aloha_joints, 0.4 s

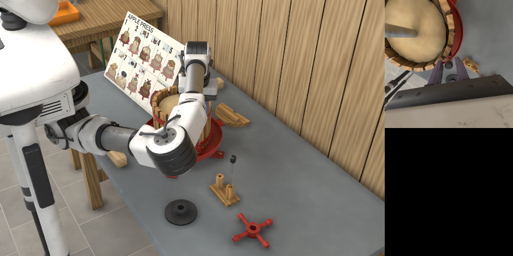R joints 73 102 -74 125 -72 87 4, 632 -31 229, 10 10 -99, 77 -64 1, 30. Torso joints 576. Base. Camera 11 -989 1048, 42 67 -61, 85 -53 0
[1.276, 1.788, -1.292, 2.178, -1.257, 1.524, 0.071, 0.27, 0.576, 0.000, 0.000, 0.000]

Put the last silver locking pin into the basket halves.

[1.300, 1.817, -1.219, 2.127, -1.190, 1.581, 0.023, 0.34, 0.576, 0.000, 0.000, 0.000]
